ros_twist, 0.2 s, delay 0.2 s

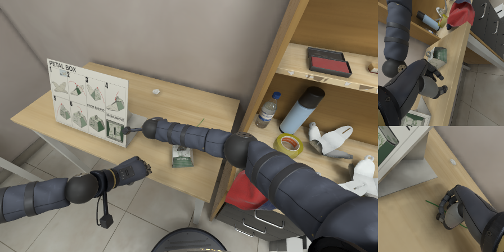R 598 126 -4, 5 0 -100, 100 4 5, 0, tips 18 40 106, 19 52 108, 7 44 64, -9 41 57, -21 40 52. L 373 155 55, 38 -2 -93, -36 92 -16, 8, tips 15 -31 124, 15 -63 126, 7 -44 74, -10 -40 66, -22 -39 60. Base. Head -3 52. Camera 125 -4 652, 62 -3 -79, -5 -100 0

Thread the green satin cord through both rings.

right_twist: {linear: {x: 0.000, y: -0.003, z: 0.046}, angular: {x: 0.00, y: 0.00, z: 0.00}}
right_gripper: {position: 0.000}
right_thumb: {thumb_x: 0.000, thumb_y: 0.000, thumb_z: 0.000}
right_index: {index_x: -0.001, index_y: 0.006, index_z: 0.004}
right_middle: {middle_x: 0.000, middle_y: 0.000, middle_z: 0.000}
right_ring: {ring_x: 0.001, ring_y: 0.005, ring_z: -0.004}
right_little: {little_x: -0.002, little_y: 0.006, little_z: -0.002}
left_twist: {linear: {x: 0.000, y: 0.000, z: 0.000}, angular: {x: 0.00, y: 0.00, z: 0.00}}
left_gripper: {position: 0.008}
left_thumb: {thumb_x: 0.000, thumb_y: 0.000, thumb_z: 0.000}
left_index: {index_x: 0.000, index_y: 0.000, index_z: 0.000}
left_middle: {middle_x: 0.000, middle_y: 0.000, middle_z: 0.000}
left_ring: {ring_x: 0.000, ring_y: 0.000, ring_z: 0.000}
left_little: {little_x: 0.000, little_y: 0.000, little_z: 0.000}
cmd_vel: {linear: {x: 0.000, y: 0.000}, angular: {z: 0.00}}
head: {pan: 0.00, tilt: 0.00}
